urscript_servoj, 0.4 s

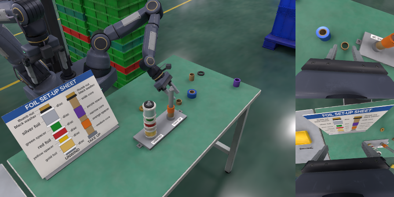R joints 5 2 21 83 -20 101 14, 372 -245 1215, 0 0 -100, 0 100 0, 110. L joints 51 51 48 122 40 -55 108, 518 299 854, 68 20 -71, 29 -96 1, 48. Torso joints 512. Base. Camera 1154 -540 1699, -55 54 -64, 73 68 -4
servoj([0.0817, 0.0348, 0.3690, 1.4430, -0.3529, 1.7565, 0.2400]) # right
rq_move(0) # right
servoj([0.8941, 0.8963, 0.8425, 2.1370, 0.7016, -0.9663, 1.8784]) # left
rq_move(145) # left
set_torso([0.512])
set_base([0.000, 0.000, 0.0000])

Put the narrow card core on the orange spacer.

servoj([0.8911, 0.9093, 0.8363, 2.1303, 0.6848, -0.9774, 1.8858]) # left
set_base([0.000, 0.000, 0.0002])
